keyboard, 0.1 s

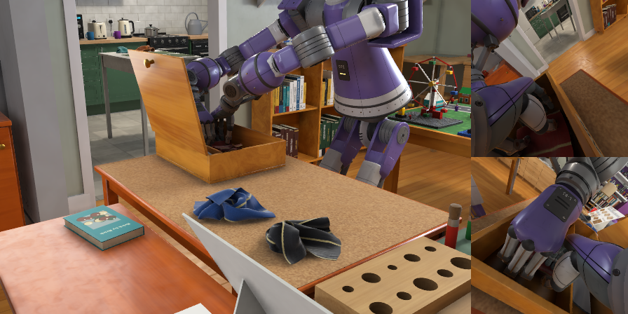R -103 424 1511, 0 100 0, 57 0 -82, 23, tips 15 28 124, 21 65 125, 4 66 125, -12 67 122. L -42 425 1554, 0 100 0, 57 0 -82, 24, tips 15 -27 124, 21 -66 125, 4 -66 125, -13 -66 121. Base. Camera 1239, 0 30 95, 100 1 0

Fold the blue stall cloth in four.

R> r4 w1 L> r4 w1
